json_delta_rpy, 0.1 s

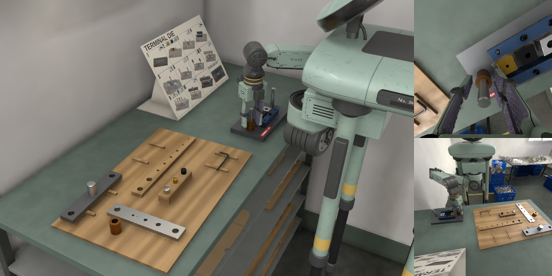R 479 -154 909, 0 -1 -100, -50 -86 1, 41. Base. Camera -77 1091 1707, 43 -72 -54, -86 -51 1

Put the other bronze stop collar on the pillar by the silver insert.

{"arm": {"position": {"x": 0.4, "y": -0.8, "z": 2.8}}}
